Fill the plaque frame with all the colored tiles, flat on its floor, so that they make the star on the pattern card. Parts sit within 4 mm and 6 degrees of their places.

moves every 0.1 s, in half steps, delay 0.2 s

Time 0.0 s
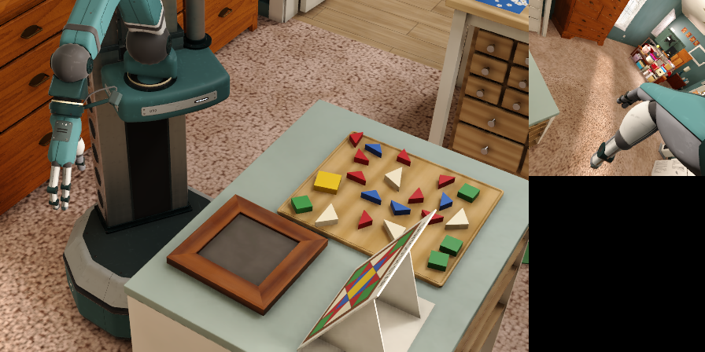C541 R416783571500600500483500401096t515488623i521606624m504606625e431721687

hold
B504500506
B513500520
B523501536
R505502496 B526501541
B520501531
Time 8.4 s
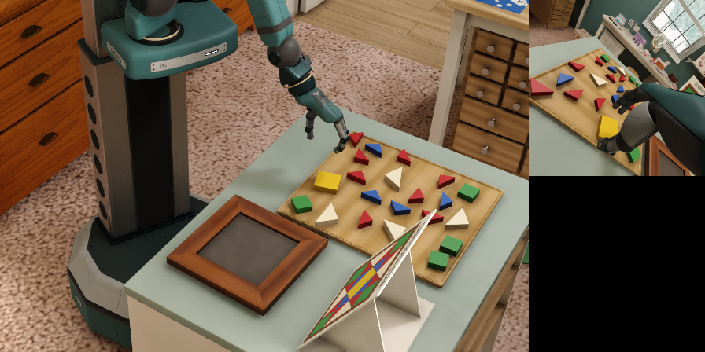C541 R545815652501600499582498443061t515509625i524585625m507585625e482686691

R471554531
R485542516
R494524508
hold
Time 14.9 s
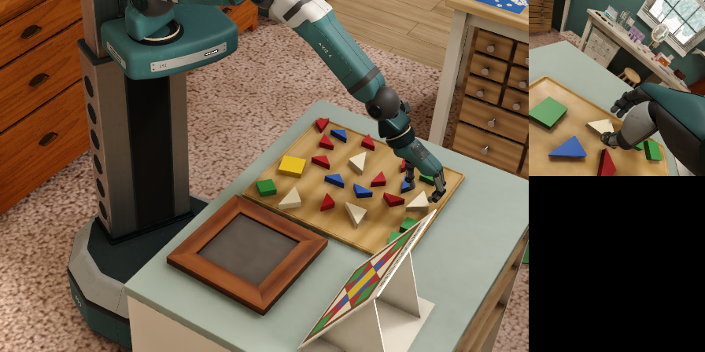C541 R603825621507600506577498436040t515520624i524575626m506575625e511727674

R500514500
R500528500
R497536500
R499532498t500505500i500494500m500495500
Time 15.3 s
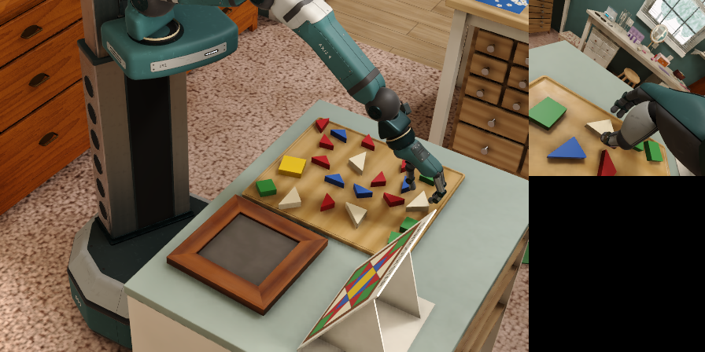C541 R603826621508600506577498436040t515520624i524575626m506575625e511729674

R500520500
Rt500505500i500494500m500495500
R500500500t500502500i500498500m500499500
Rt500505499i500497499m500498499
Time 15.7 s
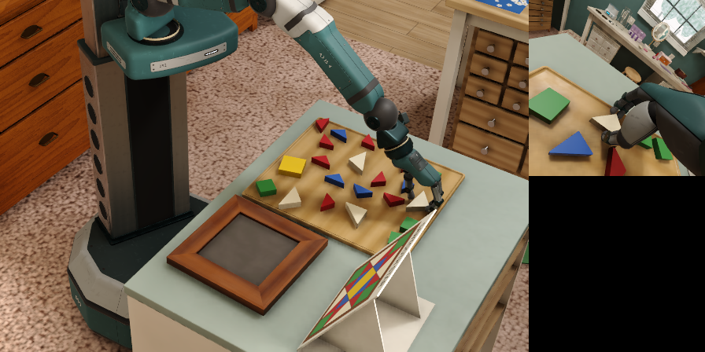C541 R603832621508600506577498436032t516523624i524570626m506571625e512732673

Rt500506499
Rt500507499i499496499m500496499
hold
hold
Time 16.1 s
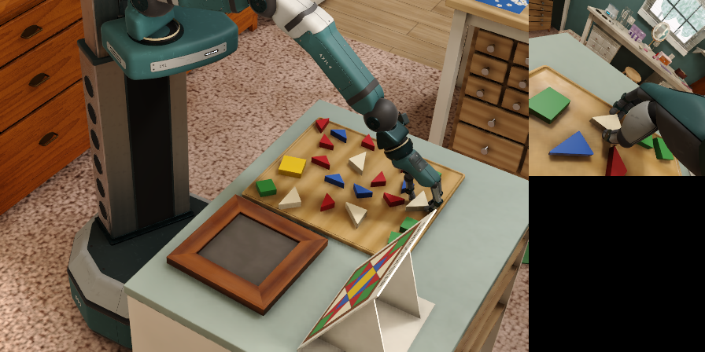C541 R602832621508600506577498436029t515525624i524568625m506570625e512732673

hold
R500484500
R497464500
R487440498502504499500
R469432492503508497500
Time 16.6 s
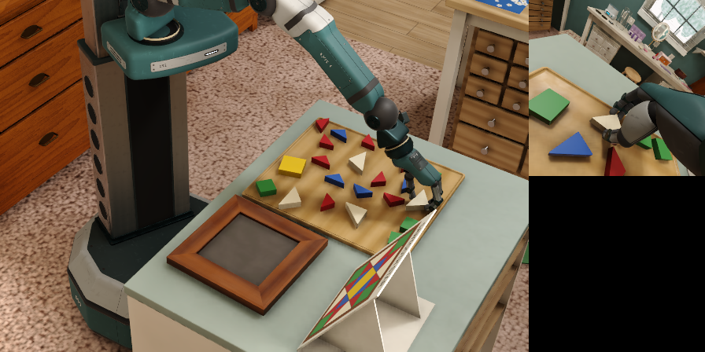C541 R602828621508600506577498436029t515525624i524568625m506570625e511730674

R432450480506520492500
R396478469508530488500
R373496462509536486500i500498500
R369500460511538485500
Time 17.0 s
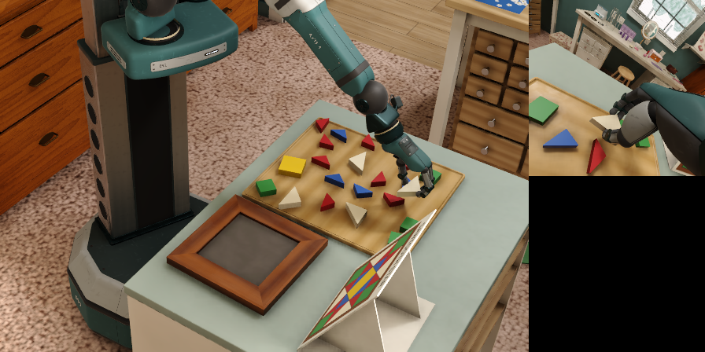C541 R587819616516598508565496424029t515525624i524568625m506570625e503716674

R368502462510540484500t500505499
R368502462510542484500m500498499
R367502460510542484500t500504499
R367502460508542482500
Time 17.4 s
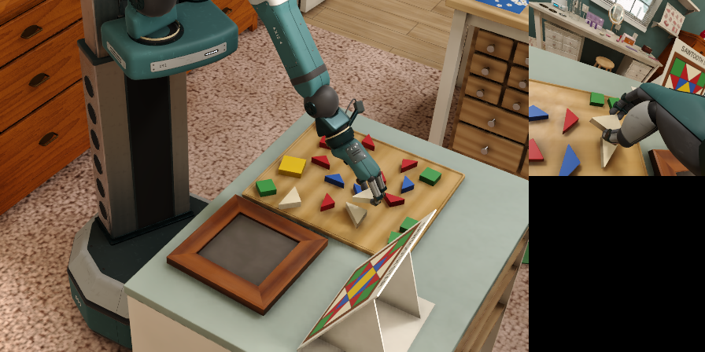C541 R564819610528596508544495410029t515525624i524568626m506570625e492705670

R367502460507542483500m500498500
R367502460507542483500
R368502462505544482500t501506499
R368502462505544482500m500497499
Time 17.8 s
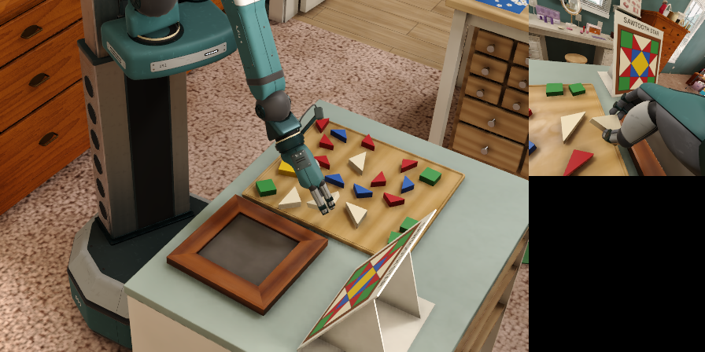C541 R535819601544590502510497401029t515525624i524568626m506570625e481699667

R373504465502540485500t501505499
R386506467501532489500
R412508473499522496500t500504499m500498499
R443506481498510501500
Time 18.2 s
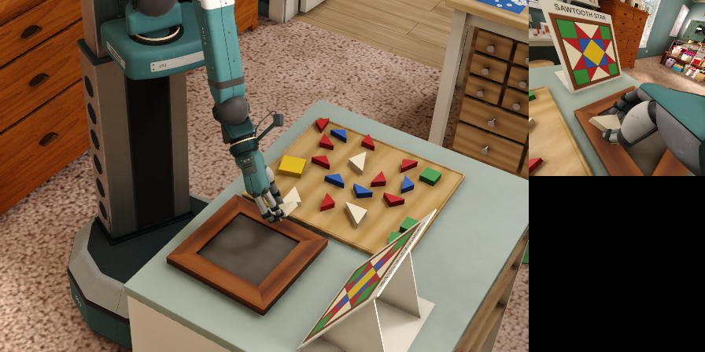C541 R512819594552585491484499401029t516525624i524568626m506570625e470697663

R472504490
R488502495t500506499
R496500498500500500500i499497499m500497500
Rt501507499i499496499
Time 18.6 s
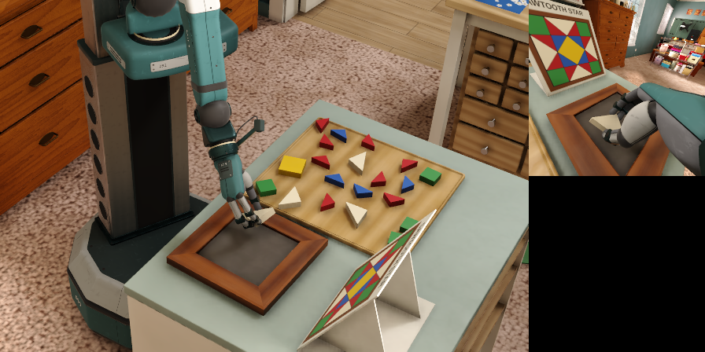C541 R507820592551586489482498402029t515525624i524568626m506570625e467698661

R499500498500500500500m500496499
R499510498500502500500
R497520497
R499528498t500505499i500497499m500498499
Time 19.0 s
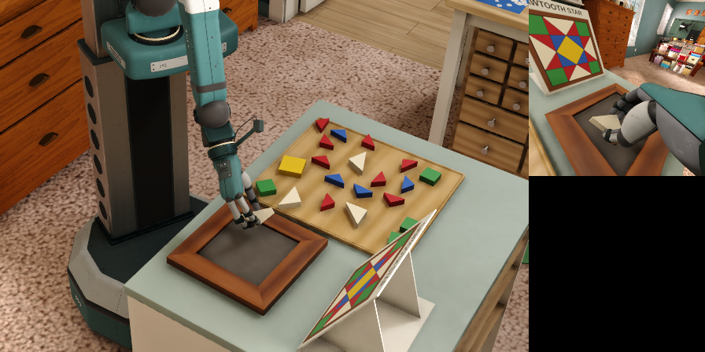C541 R506820592551585488481498402029t516525624i524568625m506569625e467698661

R500530500
R500528500
R498524501t500504500i500498500m500498500
R500518500t500501500i500499500m500499500
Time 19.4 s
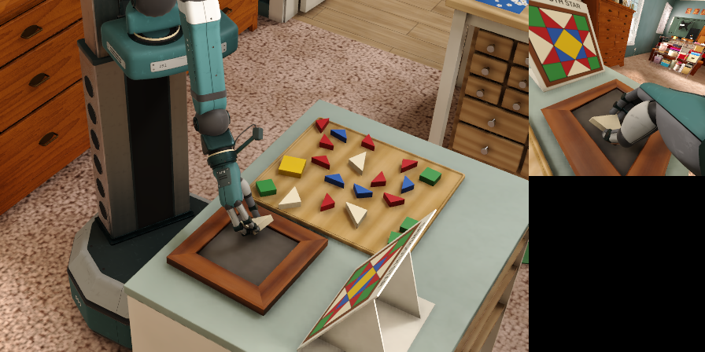C541 R506827592551585488481498402029t516525624i524568625m506570625e469702657

R500516500t500499500i500501500m500501500
Rt500495500i500505500m500504500
Rt500494500i500506500m500505500
Rt500496500m500503500
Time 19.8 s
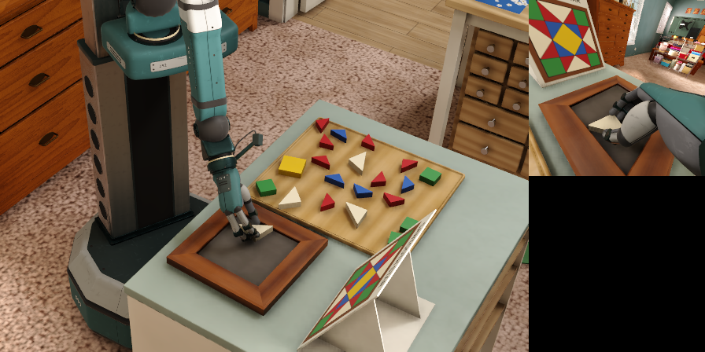C541 R506829592551585488481498402032t515523625i524569625m506571625e470704656

hold
hold
R500498500i499501500
R500484500
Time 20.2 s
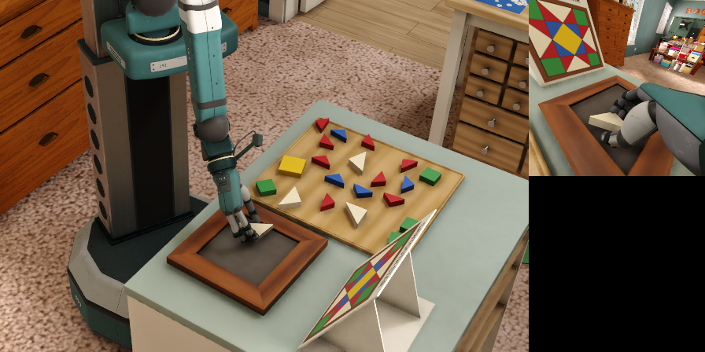C541 R506829592551585488481498402038t515520624i524573625m506573625e470705656

R499470498498498501500t500495500i499507500m500505500
R499464490493488514500t500488500i500513500m500512500
R498472483488474529500i500511500
R499482474485464540500
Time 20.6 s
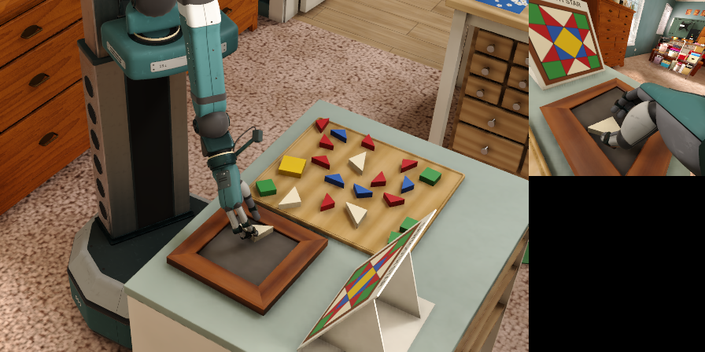C541 R506824591546588488487494401053t515513625i524582625m506581625e468701658

R498494473483460544500
R498498473483458544500
R497500476482458543500
R497498479485464537500
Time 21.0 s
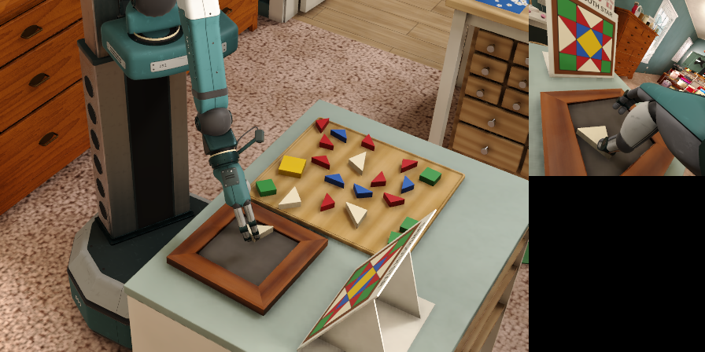C541 R504823586524596488515484403062t515508624i524585625m506585625e468700659

R498498483490474528500
R498500491495486515500
hold
R500500500
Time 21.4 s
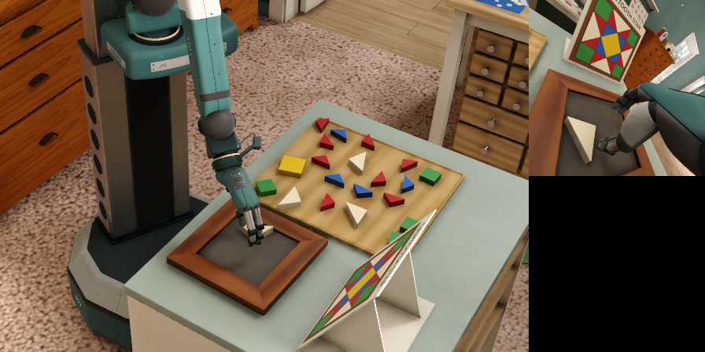C541 R503823582507598483538481409062t515508624i524585625m506585625e468701658

hold
R502500499
R508500493
R514502485500498500500
R515510481
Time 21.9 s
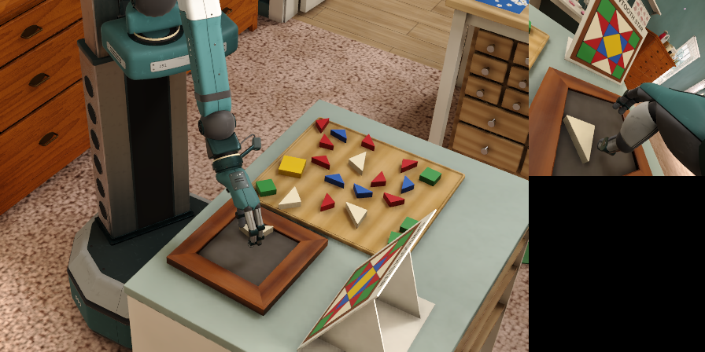C541 R504823581507598483538481409062t515508624i524585625m506585625e468701658

R515518481
R511524491
R506522498
R508514506499498498500
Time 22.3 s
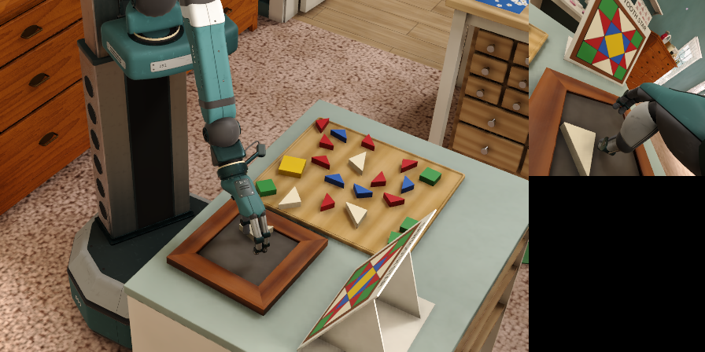C541 R507826578507598483539481410062t515508624i524585625m506585625e470705655

R513504512500496500500
R516500518500496500500
R517498522500496500500
R512500526500496500500
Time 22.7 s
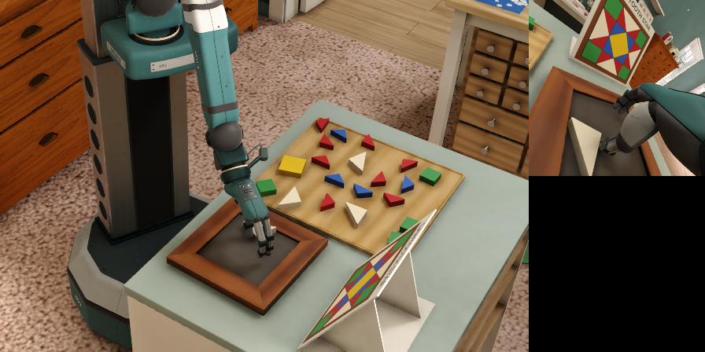C541 R509828581508598483540481410062t515508624i524585625m506585625e471706655

R508500527500496500500
R504500523
R500500516500498500500
R499500508
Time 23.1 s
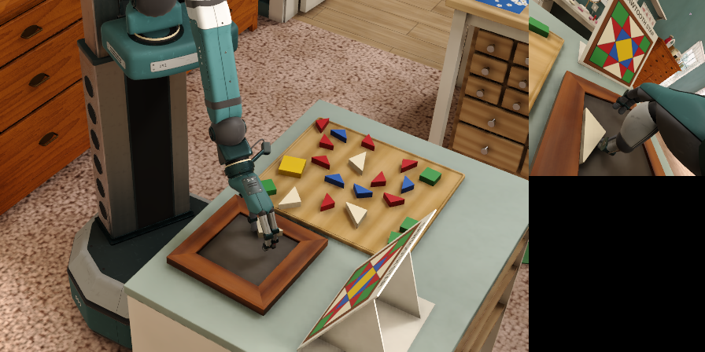C541 R511828586508598483543481412062t515508624i524585625m506585625e472704657

hold
hold
hold
R497484500
R498470501t500502500i500499500
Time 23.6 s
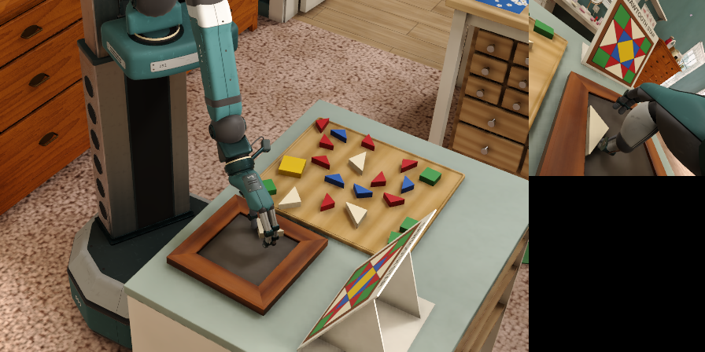C541 R511828587508598483543481412062t515508624i524585625m506585625e472704657

R514458519502500496500t500507500i500497500m500498500
R535458543505500490500t500509500i500496500m500497500
R558472569508500485500t500502500i500499500m500499500
R574488587511500479500t500497500m500499500
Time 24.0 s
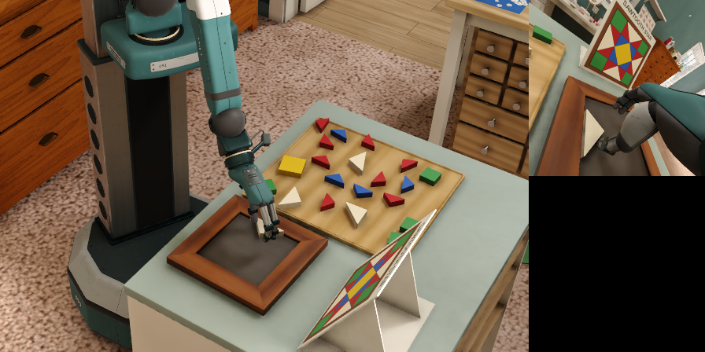C541 R514820591511598484542481411055t515514625i523583625m506584625e472698663

R582500596514500480500
R586502598516498478500
R587500599516498478500
R587500599517496480500
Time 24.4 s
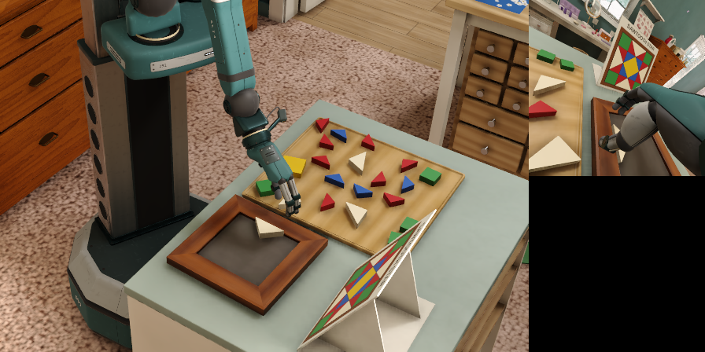C541 R529819610525597493540483410057t515511625i524583625m506583625e478695670

R587502599518496481500
R587502599518496481500
R587502599520496483500
R586504600520496483500
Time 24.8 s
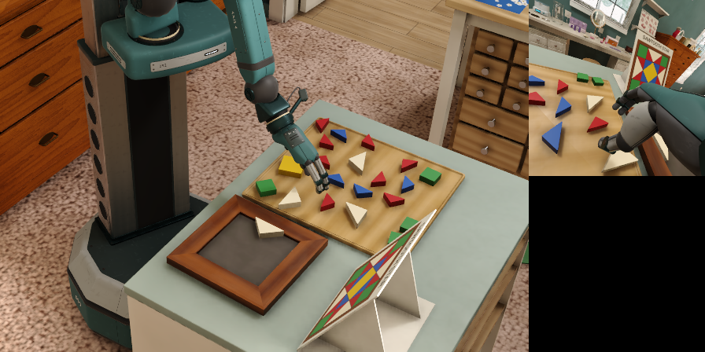C541 R545819627536593503540488409057t515511624i523583625m506583625e486695677

R580514594519496486500
R571524581516496488500
R551528559511496491500
R531524539506496495500
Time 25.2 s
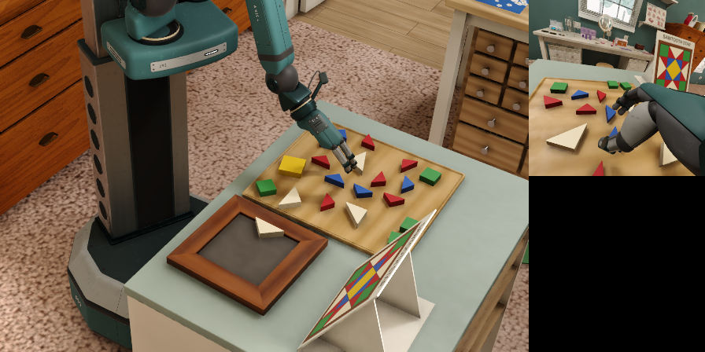C541 R563821648546587517541496409057t515511624i523583625m506583625e494698684

R514514519
hold
R501502502
hold
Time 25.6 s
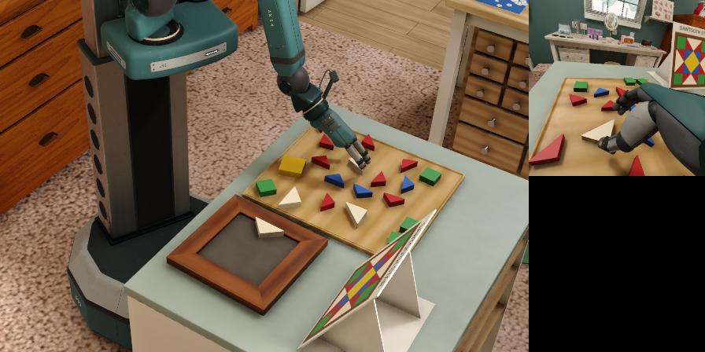C541 R567825653548586520543498410057t515511624i523583625m506583625e498701685

R500502500
R500514500
R500528500
R502536499
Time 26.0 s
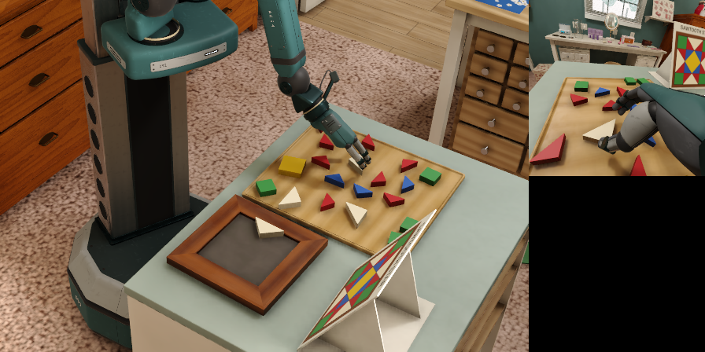C541 R567825654548586520543498410057t515511624i524583625m506583625e499702684

R500532500t500504500i500496500m500496500
R499518498i500498500m500498500
Rt500503500i500496500m500497500
Rt500503500i500498500
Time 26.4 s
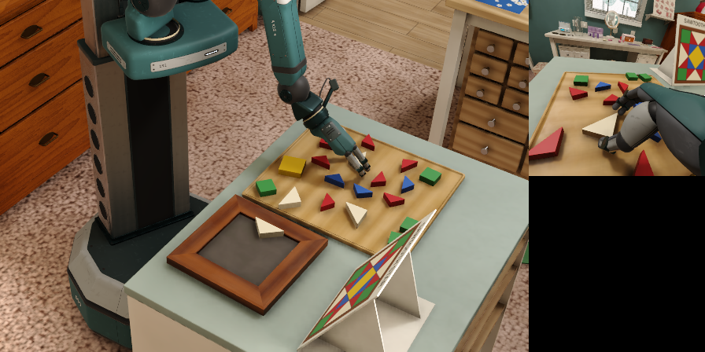C541 R567832654548586520543498410054t515512625i523582625m506581625e502706682

R500500500t500499500i501500500m501500500
R504500502497492508500t500504500i500498500m500498500
R508500503492484515500t500499500i500499500m500499500
R510498505487476522500i500499500
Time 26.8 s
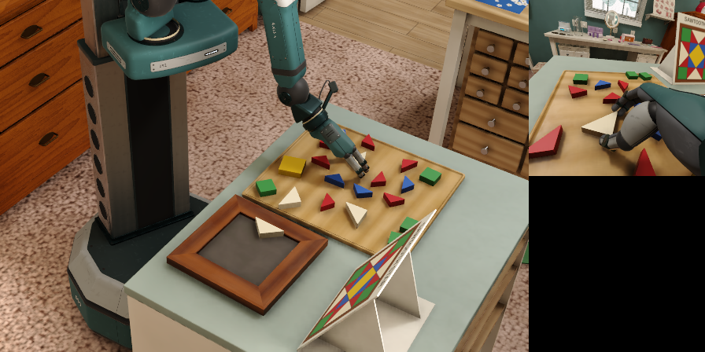C541 R567832654546587520544498410050t515515625i524580625m506580625e502706683

R512496505483470526500t500499500
R515496508481464527500
R514498509480464526500
R512498511480464523500
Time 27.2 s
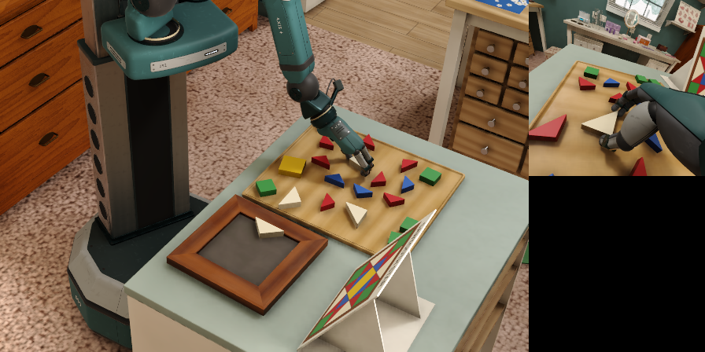C541 R569832655526595518562497422049t515515625i524579625m506579625e502705684

R511498512480464520500
R509498511482468516500
R507498508485474510500t500504500i500496500m500496500
R504498505491486505500i500498500m500498500
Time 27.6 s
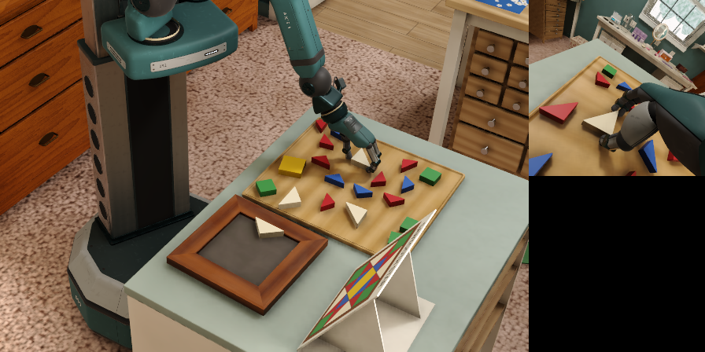C541 R571832656508599507581498442049t515515625i524579625m506579625e502704686

R503500503497494503500t500504500i500497500m500497500
R501500502t500503500m500499500
Rt500506499i499497500m500498500
hold
